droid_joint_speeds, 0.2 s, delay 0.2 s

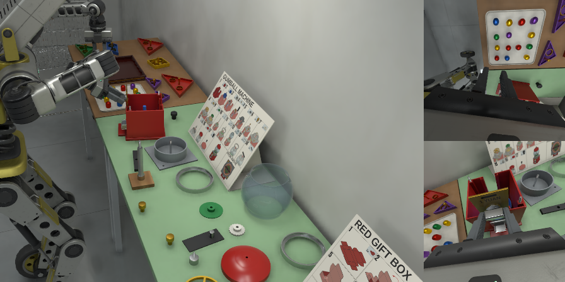R joints 101 -21 -112 94 -124 99 132, 408 113 155, 80 -19 -57, -23 -97 0, 39. L joints 123 75 -110 110 -78 99 -71, 379 363 239, 0 0 -100, 97 -26 0, 26. Torso joints 401. Base. Camera 88 -1518 1024, 34 77 -54, 92 -38 5

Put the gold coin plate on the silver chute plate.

[-0.20, -0.08, -0.22, -0.11, -0.13, -0.08, 0.11, 0.73, 0.00, 0.00, 0.00, 0.01, 0.00, 0.00, 0.00, 0.76, 0.000, 0.000, 0.000, 0.00]
